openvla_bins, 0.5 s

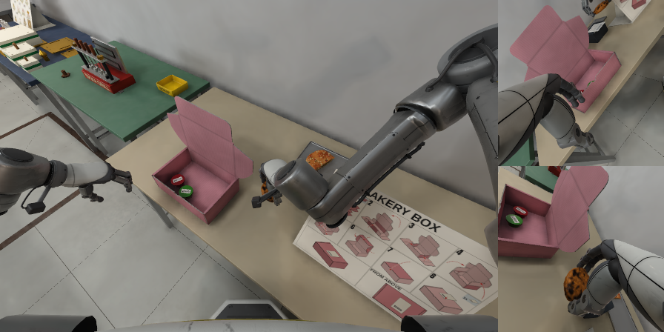R 65 70 635, 6 58 81, -26 -78 57, 65, tips 12 8 134, 26 89 135, 7 91 135, -11 46 63. L -408 82 647, -5 55 83, -82 46 -35, 62, tips 12 -12 134, 26 -90 135, 7 -90 136, -11 -43 71. Base. Head 0 52. Camera 733, 0 -61 -79

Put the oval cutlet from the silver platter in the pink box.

45 131 136 128 125 124 124 128 128 128 128 128 128 128 128 128 128 128 128 128 128 128 128 128 128 153 128 128 128 128 128 128 128 128 128 128 128 128 128 128 128 128 128
